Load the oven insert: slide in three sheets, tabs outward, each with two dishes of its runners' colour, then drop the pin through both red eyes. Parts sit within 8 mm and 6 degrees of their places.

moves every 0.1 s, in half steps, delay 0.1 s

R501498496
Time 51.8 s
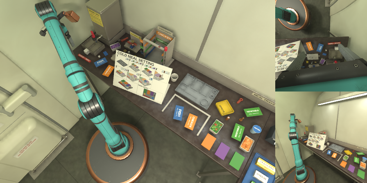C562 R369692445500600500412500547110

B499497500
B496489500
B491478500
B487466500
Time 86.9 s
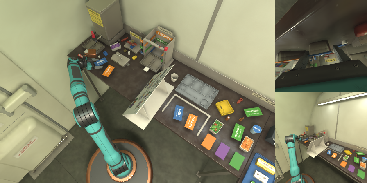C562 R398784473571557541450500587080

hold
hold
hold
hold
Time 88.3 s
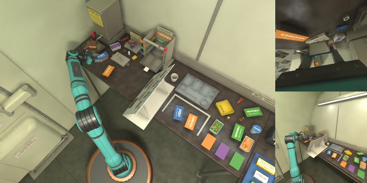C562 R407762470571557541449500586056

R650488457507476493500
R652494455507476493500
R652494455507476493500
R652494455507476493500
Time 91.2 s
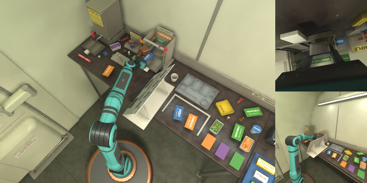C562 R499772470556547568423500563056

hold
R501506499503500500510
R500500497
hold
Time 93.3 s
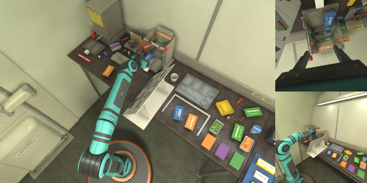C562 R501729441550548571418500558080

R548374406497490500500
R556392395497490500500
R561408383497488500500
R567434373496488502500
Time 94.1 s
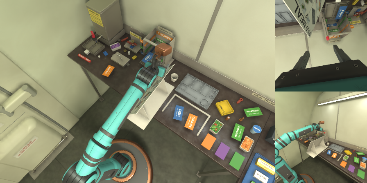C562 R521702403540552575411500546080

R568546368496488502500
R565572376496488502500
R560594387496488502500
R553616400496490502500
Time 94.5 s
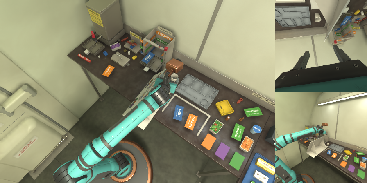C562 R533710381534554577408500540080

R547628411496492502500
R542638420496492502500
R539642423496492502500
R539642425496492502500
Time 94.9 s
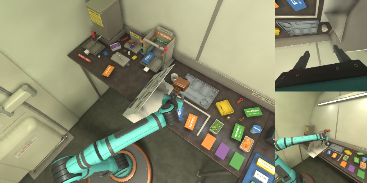C562 R541732366529555578406500534080

R538640427496492502500
R535632430496494502500
R530620436496494502500
R524594449
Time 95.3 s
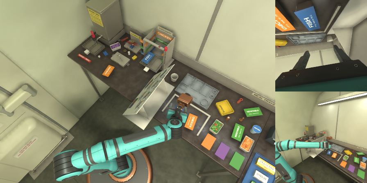C562 R547755354525556579405500530080

R516566464497496500500
R509536478
hold
hold
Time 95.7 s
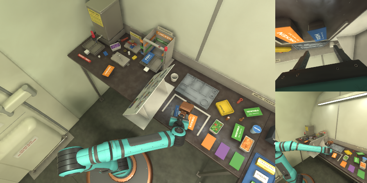C562 R550766349523557579404500528080

hold
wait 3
R497498500
R496498502
hold
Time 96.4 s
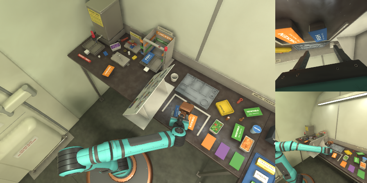C562 R550767348523557579404500528080

hold
hold
R499516504
R501534508
R501552514
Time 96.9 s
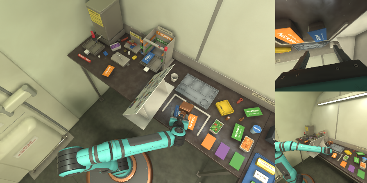C562 R550767349523557579404500528080

R501560514
R499562513
R499558510
R500548506
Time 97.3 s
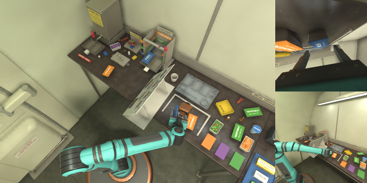C562 R550777351523557579404500528080

R500536503
R499522499
hold
hold
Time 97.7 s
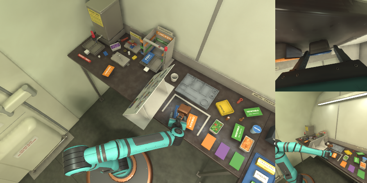C562 R551784352523557579404500528080

R499498499500500500473
hold
hold
hold
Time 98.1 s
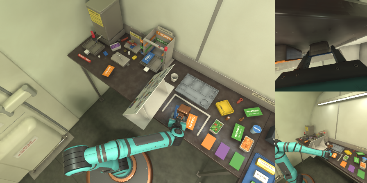C562 R551784352523557579404500528058

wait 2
R499468499500500500497
R497436500500502500497
R495396503501502499497
R491374510501502499497
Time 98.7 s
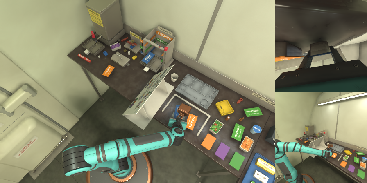C562 R551781352523558578404500528056

R483358525503504500497
R473350543503506500497
R464346553504508498497
R461346559503508497497
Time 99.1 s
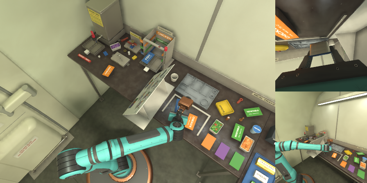C562 R549759356525557578405500530056

R460346558504510498497
R461346559504510498497
R460348561505510497497
R457352566505510497497
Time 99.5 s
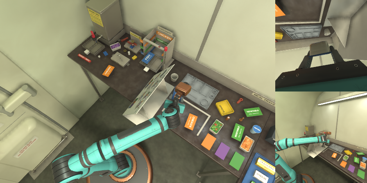C562 R542734366529556577407500536056

R448366580505510497497
R438386594505512497497
R429416608505512497497
R424444617505512497497
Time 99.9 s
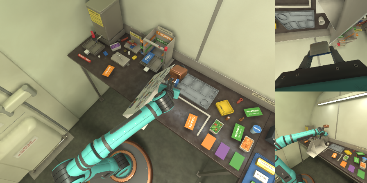C562 R535711379535554576409501542056

R421478622507512498497
R418504625507514498497
R421538622507514498497
R425566615505514497500
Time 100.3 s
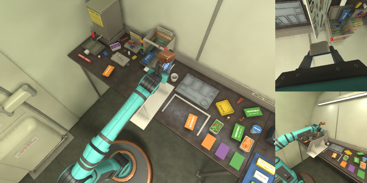C562 R522705399542552574413501549056

R434598599504512498500
R444622584504510498500
R452638570504508498500
R458644562504508498500
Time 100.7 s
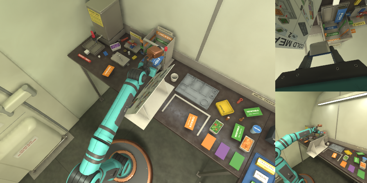C562 R511719417549549572417501556056

R460648561503508500500
R461648559503508500500
R462640555503508500500
R465630549503508500500
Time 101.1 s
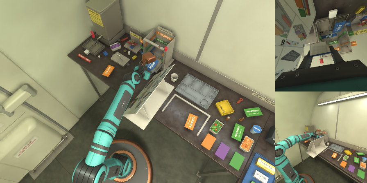C562 R504744428553547571420500560056

R471602541503506500500
R479574530
R488542516501502499500
R493518505
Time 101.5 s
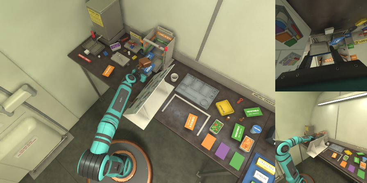C562 R499764436555546569422500563056

R497504500
hold
hold
hold
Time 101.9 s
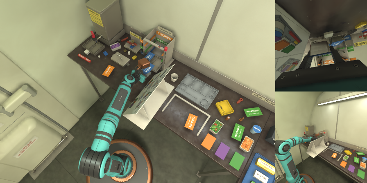C562 R498766437556546569422500563056

hold
hold
R501496496
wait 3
R514510515
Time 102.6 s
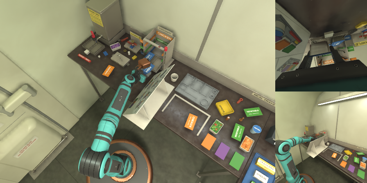C562 R498766437556546569422500563056

R527524532
R543534554
R551532563
R554516566
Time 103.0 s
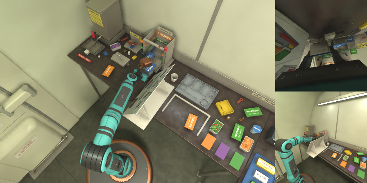C562 R503771443556546569422500563056

R553502563
R547492555
R541490547
R532492536
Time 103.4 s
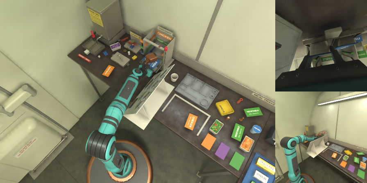C562 R512772453556546569422500563056

R523498528
R515508516
R507514507
R503512500
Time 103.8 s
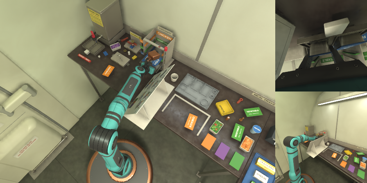C562 R516773458556546569422500563056

R501506499500500500510
hold
hold
R499498499
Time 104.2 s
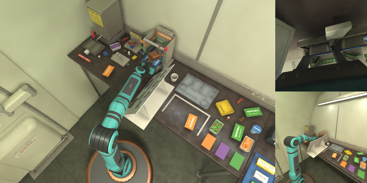C562 R516774458556546569422500563066

hold
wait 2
R487484481
R474470463
R458454444
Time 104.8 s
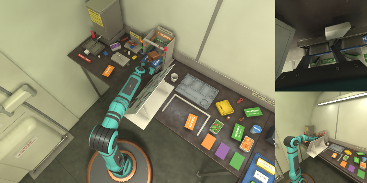C562 R515774458556546569422500563066

R451450438
R447464448
R445486465
R442520487
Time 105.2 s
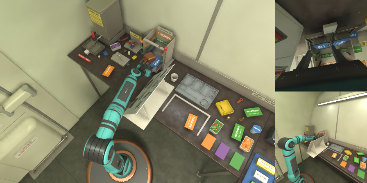C562 R506767448556546569422500563066

R439544505501500499486
R450556514
R464556516
R485548514
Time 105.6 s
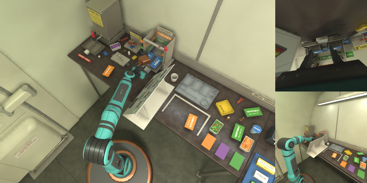C562 R498773449556545569422500563052

R496540510
R503524505
hold
hold
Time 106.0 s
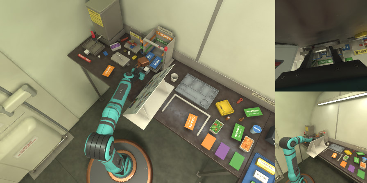C562 R497780451556545569422500563052

R500498497501500501479
hold
hold
hold
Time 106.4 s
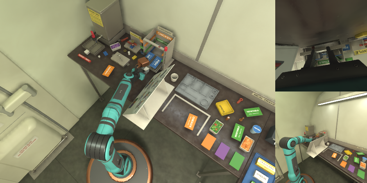C562 R497780451556545569422500563036

R500496500
R507488507500500500495
R515480519
R526476531
R534478540
R538484544
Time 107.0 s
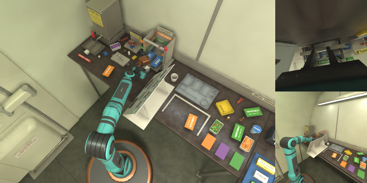C562 R499778453556546569422500563036

R541488547
R543492548
R541494547
R534494540
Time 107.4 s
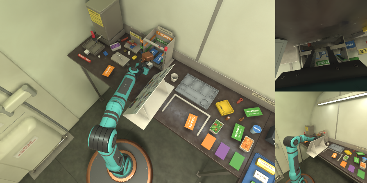C562 R505777461556546569422500563036

R527494529
R517494517
hold
hold
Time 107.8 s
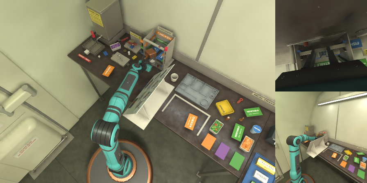C562 R511777468556546569422500563036

R501496499501502499516
hold
hold
R499498499500500500500
